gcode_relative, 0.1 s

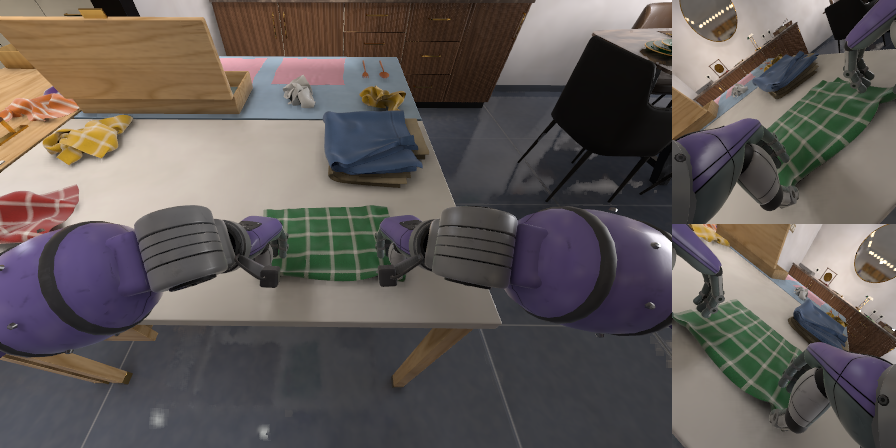R 426 -94 846, 0 3 -100, 98 18 0, 33, tips 15 23 124, 21 71 125, 4 71 125, -13 72 121. L 425 109 845, 0 -3 -100, -98 18 0, 35, tips 15 -22 124, 21 -72 125, 4 -72 125, -13 -72 122. Base. Head 0 50. Camera 180 0 1249, 64 0 -77, 0 -100 0

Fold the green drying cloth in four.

T1 G91 G1 X9.6 Y-4.2 Z4.0 A-0.5 B0.3 C2.7 S39.2
T2 G91 G1 X9.5 Y5.6 Z3.8 A0.0 B0.3 C-2.8 S39.3
